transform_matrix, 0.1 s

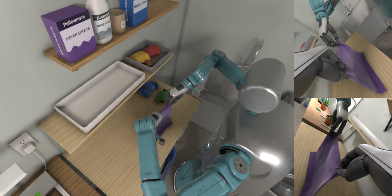R 431 12 1074, 14 17 -98, 57 79 21, 1, tips 15 43 122, 21 56 124, 5 61 126. L 432 198 1075, 17 -9 -98, -9 99 -10, 0, tips 12 -37 125, 23 -47 125, 4 -54 127. Base. Camera 229 590 1787, 36 -56 -75, -82 -57 3
right matrix: -0.809 0.571 0.135 0.431 0.587 0.792 0.167 0.012 -0.011 0.215 -0.977 1.074; gripper: 0.001; thumb: 0.015 0.043 0.122; index: 0.021 0.056 0.124; middle: 0.005 0.061 0.126
left matrix: -0.980 -0.094 0.173 0.432 -0.110 0.990 -0.086 0.198 -0.163 -0.103 -0.981 1.075; gripper: 0.000; thumb: 0.012 -0.037 0.125; index: 0.023 -0.047 0.125; middle: 0.004 -0.054 0.127
base: 0.000 0.000 0.000

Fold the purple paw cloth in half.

right matrix: -0.809 0.570 0.143 0.447 0.587 0.793 0.165 0.011 -0.019 0.218 -0.976 1.059; gripper: 0.000; thumb: 0.017 0.055 0.117; index: 0.021 0.047 0.120; middle: 0.005 0.053 0.123
left matrix: -0.979 -0.093 0.183 0.448 -0.109 0.991 -0.080 0.198 -0.174 -0.098 -0.980 1.060; thumb: 0.017 -0.062 0.116; index: 0.019 -0.034 0.118; middle: 0.005 -0.043 0.122
